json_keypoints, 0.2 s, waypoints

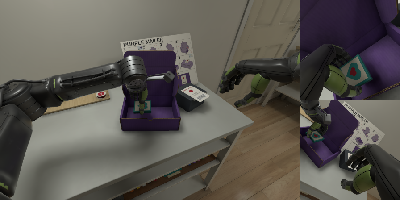R 458 -126 235, 15 20 -97, 77 59 24, 36, tips 15 21 125, 21 72 126, 4 72 125, -13 72 122, -28 75 109. L 534 150 89, -3 0 -100, -97 -23 3, 66, tips 16 -5 124, 21 -86 126, 4 -86 126, -13 -86 122, -27 -83 109. Base. Head 13 37. Camera 107 19 457, 77 18 -61, 22 -97 0
{"right": {"points": [439.4, -150.7, 350.6, 436.0, -143.0, 227.7, 479.5, -110.0, 241.4], "thumb": [14.8, 20.7, 124.6], "index": [21.2, 71.8, 125.8], "middle": [3.9, 72.1, 125.0], "ring": [-12.7, 72.4, 121.6], "little": [-27.7, 74.9, 108.9]}, "left": {"points": [537.7, 150.1, 209.2, 492.6, 140.3, 90.5, 575.8, 160.4, 88.1], "thumb": [15.6, -5.3, 124.4], "index": [21.3, -86.0, 125.5], "middle": [3.8, -85.9, 125.6], "ring": [-12.8, -86.0, 121.5], "little": [-27.2, -82.6, 108.9]}, "base": [0.0, 0.0, 0.000], "head": [0.225, 0.653]}

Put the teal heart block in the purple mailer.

{"right": {"points": [439.1, -150.7, 350.8, 435.7, -143.0, 227.8, 479.3, -110.0, 241.6], "thumb": [14.7, 20.8, 124.7], "middle": [3.9, 72.2, 125.0], "ring": [-12.8, 72.4, 121.6], "little": [-27.7, 74.5, 108.7]}, "left": {"points": [543.9, 152.1, 180.1, 506.3, 144.0, 61.0, 575.4, 160.7, 59.3], "thumb": [15.5, -17.8, 124.3], "index": [21.2, -79.5, 125.5], "middle": [3.9, -81.2, 125.3], "ring": [-12.8, -84.8, 121.5], "little": [-27.3, -82.5, 109.0]}, "head": [0.226, 0.654]}
